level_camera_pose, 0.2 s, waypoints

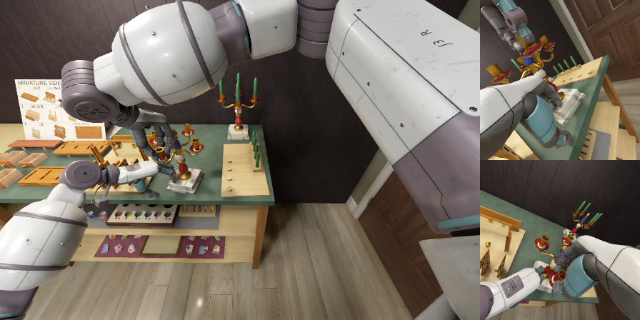R -254 337 451, 0 100 0, 35 0 94, 18, tips 21 39 153, 34 77 154, 8 77 154. L -295 518 473, 26 93 26, -69 36 -63, 61, tips 22 -17 153, 30 -99 154, 6 -99 154. Base. Head -24 40. Camera 561, 0 63 77, 100 0 0
R437584363500600500535500594018t500500500i500500500m500500500 L426630368526593526431536437061t500500500i500500500m500500500 B500500500 E500500

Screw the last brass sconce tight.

R437585363500600499492501600021t500498500i500502500m500501500 L426634368524595522431532435046t500501500m500510500
